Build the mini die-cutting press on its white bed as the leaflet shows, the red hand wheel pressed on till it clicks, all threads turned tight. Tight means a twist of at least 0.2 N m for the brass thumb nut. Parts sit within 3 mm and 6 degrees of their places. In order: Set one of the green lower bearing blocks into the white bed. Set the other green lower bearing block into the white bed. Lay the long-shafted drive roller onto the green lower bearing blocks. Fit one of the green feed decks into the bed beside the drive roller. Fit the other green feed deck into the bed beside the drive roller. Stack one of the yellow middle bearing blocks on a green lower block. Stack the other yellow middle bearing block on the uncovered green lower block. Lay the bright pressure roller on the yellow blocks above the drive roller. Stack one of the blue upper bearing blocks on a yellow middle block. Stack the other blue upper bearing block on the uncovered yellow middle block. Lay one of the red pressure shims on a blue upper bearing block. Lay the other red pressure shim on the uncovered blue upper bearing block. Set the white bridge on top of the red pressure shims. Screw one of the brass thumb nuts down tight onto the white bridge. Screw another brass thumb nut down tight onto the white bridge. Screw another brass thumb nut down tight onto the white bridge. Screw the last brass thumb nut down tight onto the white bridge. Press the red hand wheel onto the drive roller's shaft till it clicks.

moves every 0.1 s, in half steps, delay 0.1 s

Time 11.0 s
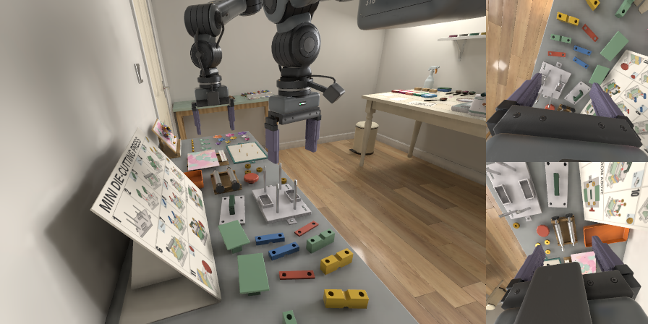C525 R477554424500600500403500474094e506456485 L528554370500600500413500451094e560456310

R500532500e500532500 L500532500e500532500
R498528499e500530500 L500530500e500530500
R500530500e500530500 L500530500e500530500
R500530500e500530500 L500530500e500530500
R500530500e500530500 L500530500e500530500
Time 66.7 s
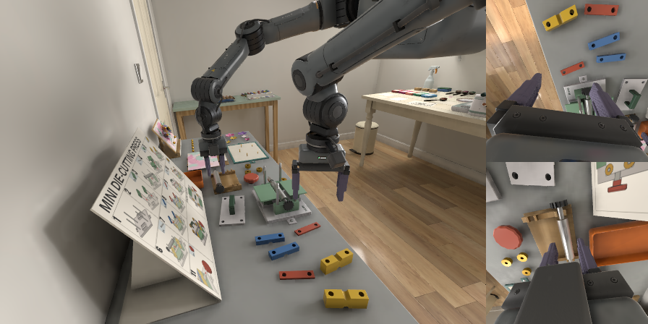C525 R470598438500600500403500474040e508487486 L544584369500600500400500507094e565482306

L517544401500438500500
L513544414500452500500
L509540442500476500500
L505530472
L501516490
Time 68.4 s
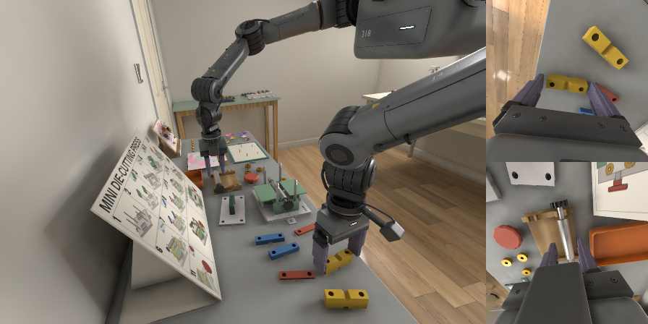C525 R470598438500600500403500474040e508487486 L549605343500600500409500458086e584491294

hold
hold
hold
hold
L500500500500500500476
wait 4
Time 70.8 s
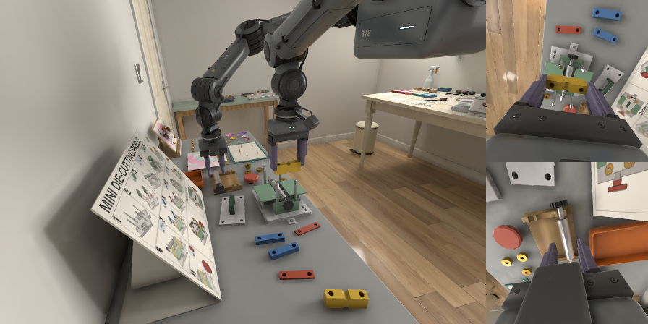C525 R470597438500600500403500474040e508487486 L528571398500600499404500471073e546474331

L464496596501506502500e469472599
L472520571499504502500
L484532545
L491528518
L498518501
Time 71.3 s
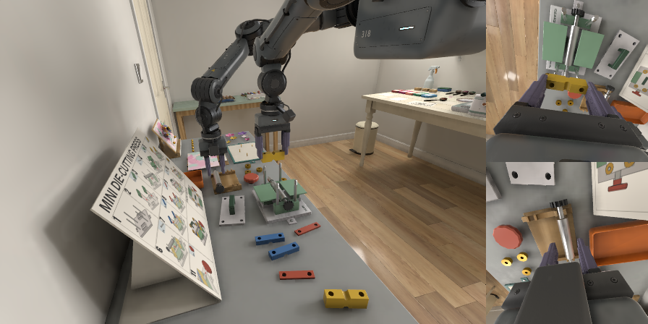C525 R470597438500600500403500474040e508487486 L520574418500600499403500474073e539472355

hold
L500502500
hold
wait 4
L500502500
L500506500
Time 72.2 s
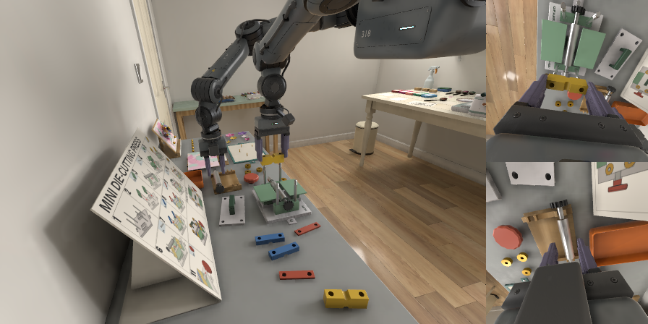C525 R470598438500600500403500474040e508487486 L520576418499600500403499474073e539474355

L502508501
L502508501
L500510500
L500510500
L500510500
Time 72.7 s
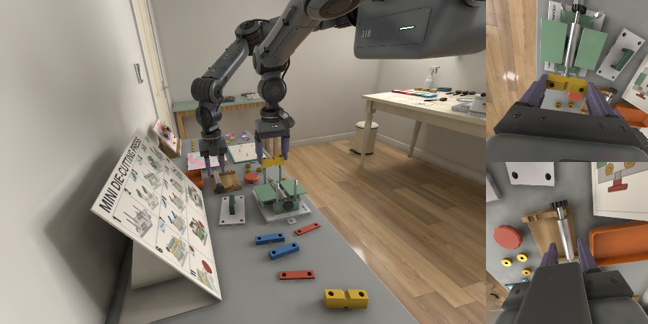C525 R470598438500600500403500474040e508487486 L520578418500600500403500474073e539475356

L500510500
L498510499
L498510499
L500510500
L502508501
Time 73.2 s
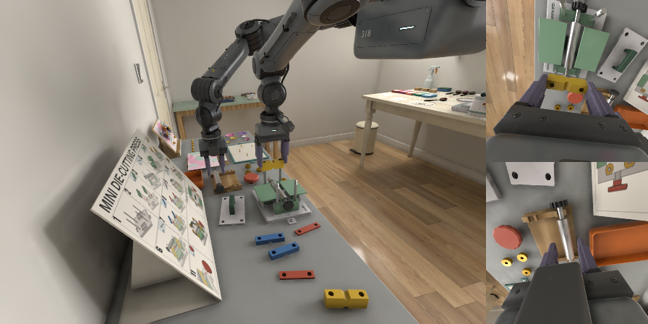C525 R470598438500600500403500474040e508487486 L520581418499600500403499474073e539477356

L502506501
hold
hold
hold
L500518500
L500536500
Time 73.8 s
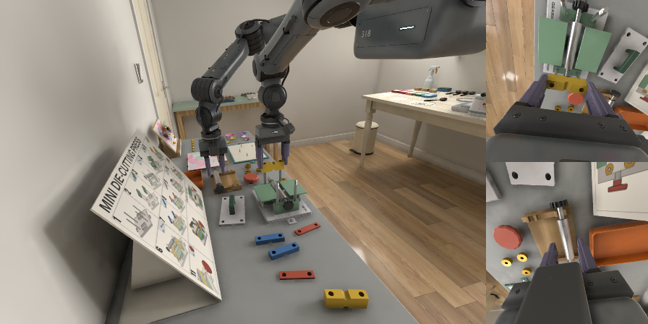C525 R470598438500600500403500474040e508487486 L521582418499600500403499474073e539478356

L500546500
L500548500
L500536500
L500522500
L500510500
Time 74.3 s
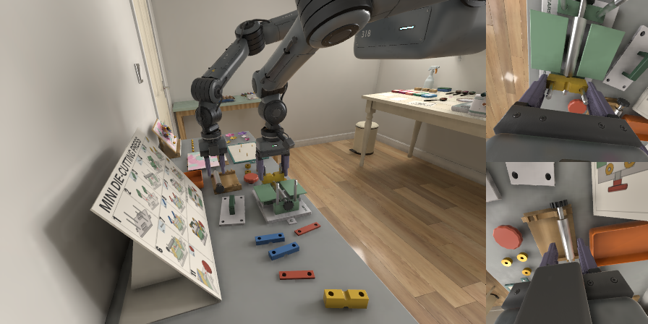C525 R470598438500600500403500474040e508487486 L521593418500600500403499474073e540486359

hold
hold
L500500500500500500513
hold
hold
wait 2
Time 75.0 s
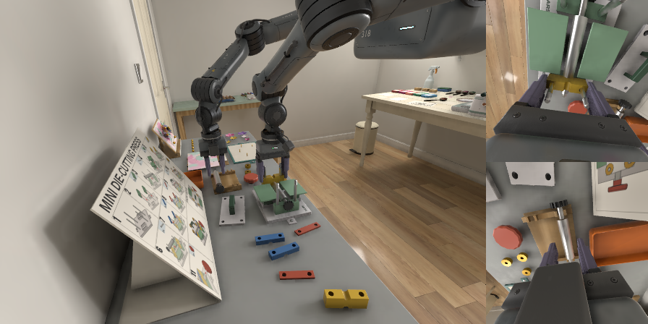C525 R470598438500600500403500474040e508487486 L520595418500600500403500474077e540486359

hold
L501488498e498488501
L501468496e495472495
L503448480500504500500
L512432456501506498500
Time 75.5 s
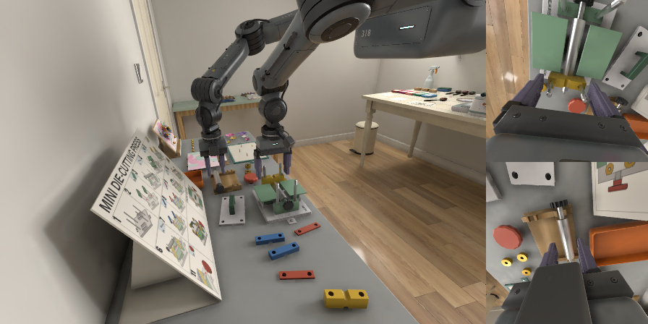C525 R470598438500600500403500474040e508487486 L521590418499600500403499475086e539483358

L518438426501508498500
L524464405500510500500
L529490394500510500500e527474408
L529508392500510500500
L529516392500510500500
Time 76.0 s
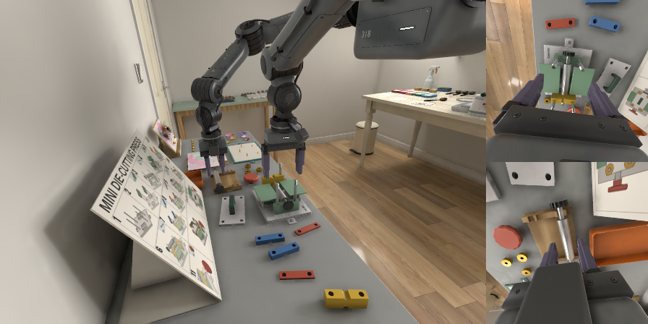C525 R470598438500600500403500474040e508487486 L527580394499600500401499483086e544473336

L529522392501510498500
L529524394501512498500e551494421
Re501502502 L529524394498512499500e558504423
L527524393498510499500e572522418
L529526394500510500500
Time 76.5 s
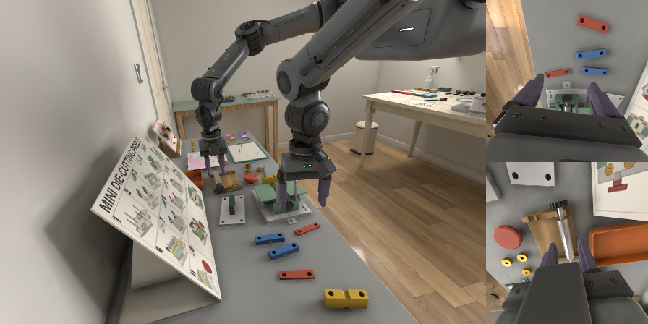C525 R470597438500600500403500474040e508487487 L535585364500600500400500494086e558472312

L529526394500510500500e583520429
L529524394500508500500
L527524393500508500500e583514448
L525526395500508500500e580518458
L524526413e564514470
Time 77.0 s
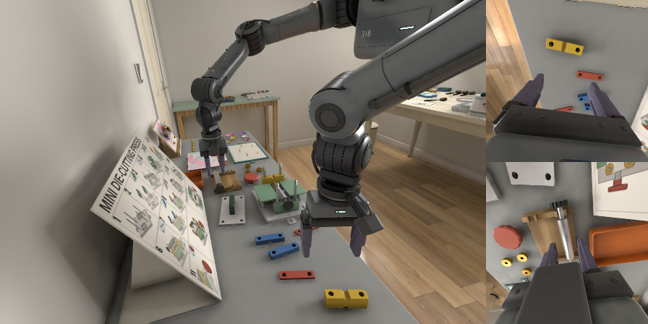C525 R470598438500600500403500474040e508487486 L543593334500600500400500502086e581477293

L516526440e535506485
L506518469
L503508490
hold
hold
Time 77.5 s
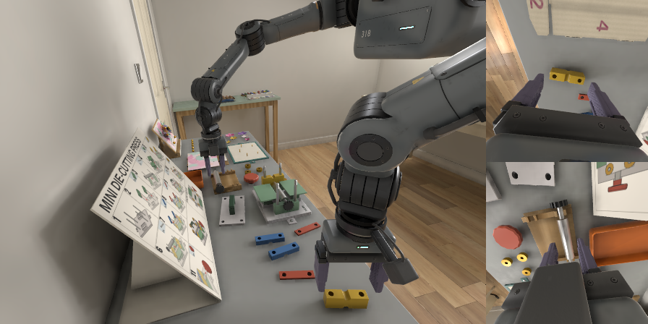C525 R470598438500600500403500474040e508487486 L546597323500600500400500503086e591479289

hold
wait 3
L499518498
L499534496e496526505
L501536498e501532504
L501530498
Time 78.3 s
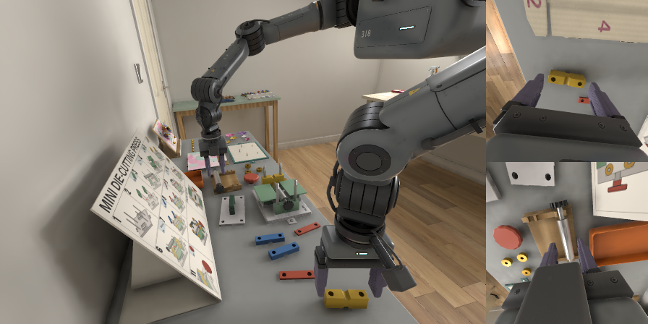C525 R470598438500600500403500474040e508487486 L546601322500600500400500503086e590482289

L498516499
L500504500
hold
hold
L500500500500502500476
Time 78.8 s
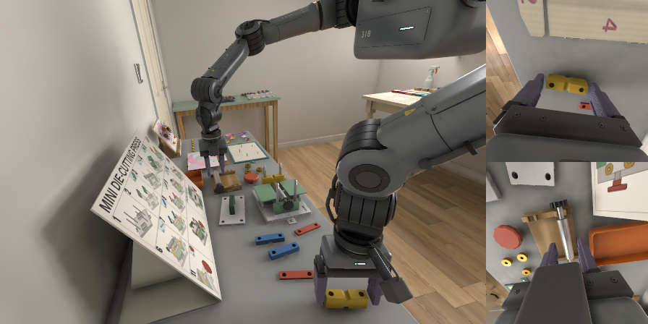C525 R470597438500600500403500474040e508487486 L546605322500600500400500503086e590485290

hold
hold
hold
hold
hold
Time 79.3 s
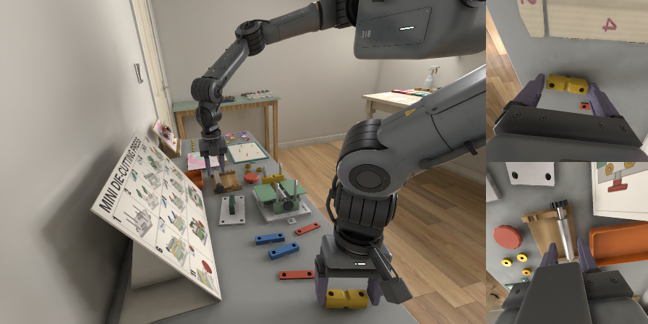C525 R470598438500600500403500474040e508487486 L546605322500600500400500504076e590485290

R500502500 L499498502
R500516500498500499500 L496484514500498500500
R501532498496500499500 L490470528499496502500
R501534498 L484460558500492500500
R500528500 L479456585500490500500
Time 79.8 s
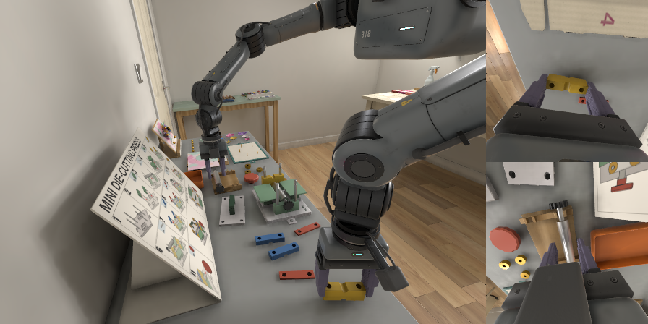C525 R470601438500600499403500474040e508489486 L545602325500600500400500502073e589484290

R498514501 L473454600500488500500
R499506502 L472454602500486500500e431492539
L475456601499486498500
L474458603501484498500
L474460603500484500500
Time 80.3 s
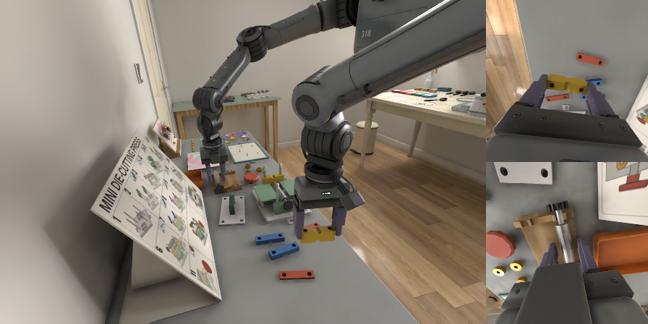C525 R470605438500600499403500474040e509492484 L538589351500600499400500490073e573483299

L473458600500486500500
L472458602500486500500e431486570
L473460600500488500500e431468579
L479468585500492500500e442468575
L484476566500494500500e462482556
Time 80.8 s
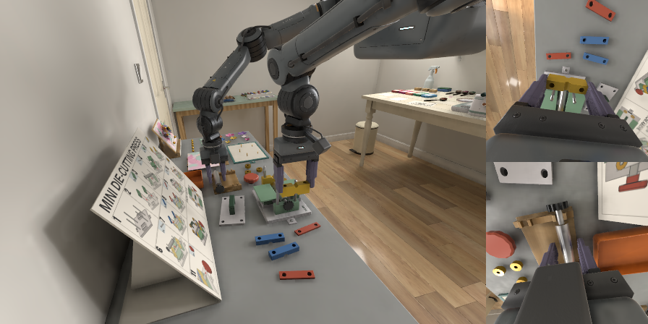C525 R470605438500600499403500474040e509492484 L530578380500600499403500477073e554479318

R502500499 L491492539e481500532
L495502519e491506516
Le496500507
hold
L500500500
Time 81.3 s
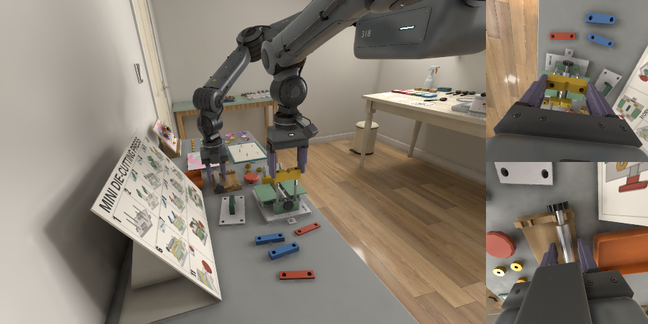C525 R470605438500600499403500474040e509492484 L528575390500600499403500474073e548477327

hold
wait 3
L500502500
L500508500
L500510500
L500510500
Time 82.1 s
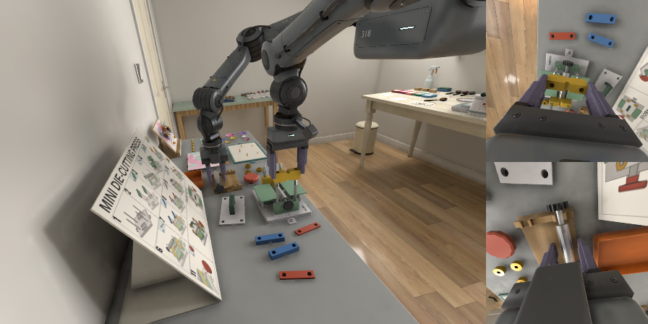C525 R470605438500600499403500474040e509492484 L528576390500600499403500474073e548478327

L500510500
L500510500
L498510499
L498510499
L500510500
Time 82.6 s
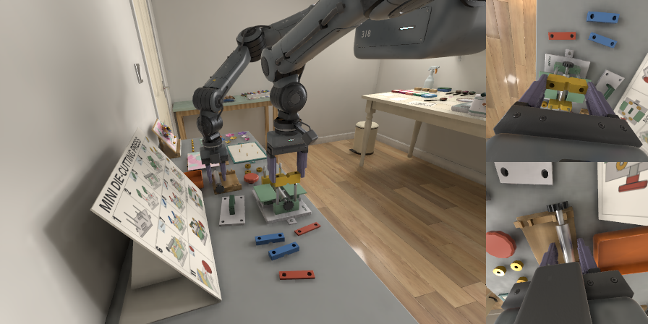C525 R470605438500600499403500474040e509492484 L528579390500600499403500474073e548480327

L502512501
L500512500
L500510500
L500506500
hold
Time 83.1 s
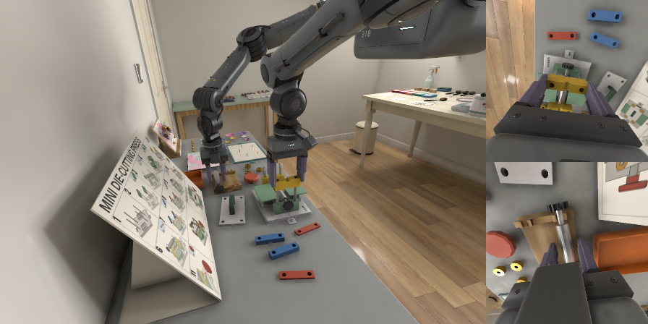C525 R470605438500600499403500474040e509492484 L528582390500600499403500474073e548482328

hold
hold
L500518500
L500536500
L500546500
L500548500
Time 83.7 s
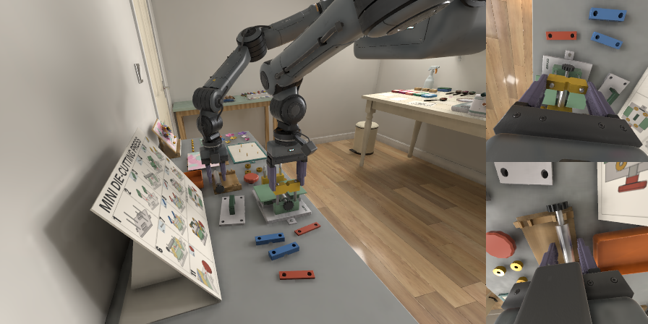C525 R470605438500600499403500474040e509492484 L528587390500600499403500474073e548484329

L500538500
L500522500
L500510500
hold
hold
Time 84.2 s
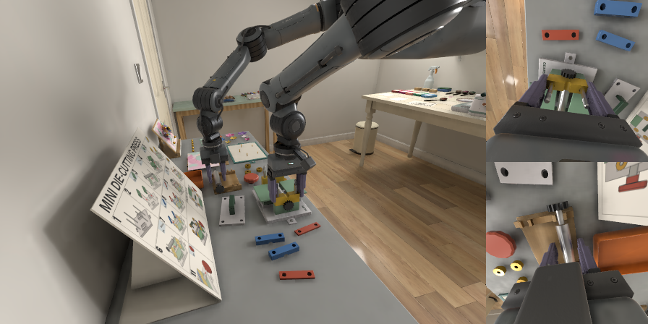C525 R470605438500600499403500474040e509492484 L528595390500600500403500474073e549490330

L500500500500500500500
hold
hold
hold
R500500500500500500470 L500500500500500500513
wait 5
R500498500 L500498500
